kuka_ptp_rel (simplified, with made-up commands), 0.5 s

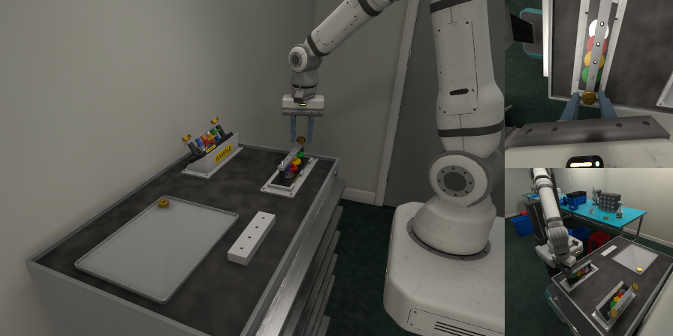R joints 23 11 119 0 50 -127, 447 -168 82, 0 0 -100, 97 23 0, 34. Torso joints 517. Base. Camera 207 726 457, 36 -81 -46, -92 -40 -2

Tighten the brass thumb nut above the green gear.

PTP_REL {A1 -0.02, A2 0.04, A3 -0.15, A4 0.02, A5 0.24, A6 -32.21}
